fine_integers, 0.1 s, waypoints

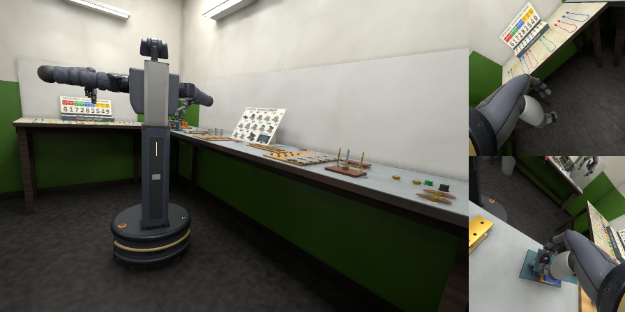R 574 -275 928, 0 1 -100, -19 98 1, 18, tips 14 30 124, 24 63 125, 6 63 125, -10 40 64, -21 39 58. L 452 393 1027, 0 0 -100, -99 -14 0, 42, tips 15 -18 125, 24 -75 125, 6 -76 125, -10 -40 66, -21 -39 59. Base. Camera -1510 121 1025, 89 -42 -19, -41 -91 8
57374,-27472,92805,3060,-31266,-122,1819,1386,2970,12402,2368,6294,12501,647,6284,12523,-969,4006,6358,-2130,3937,5804,45229,39323,102675,23756,-20539,-11,4232,1545,-1807,12452,2364,-7501,12531,626,-7578,12532,-980,-4040,6593,-2147,-3876,5947,0,0,0

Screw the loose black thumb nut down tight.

57395,-27514,92912,-4597,-31094,-118,319,1634,4341,12012,2268,5594,12301,547,5484,12223,-969,4006,6058,-2015,3935,5614,45140,39433,102659,23758,-20642,-42,4226,1589,-1822,12474,2361,-7506,12529,636,-7588,12531,-983,-4044,6591,-2127,-3873,5956,-2,0,-4
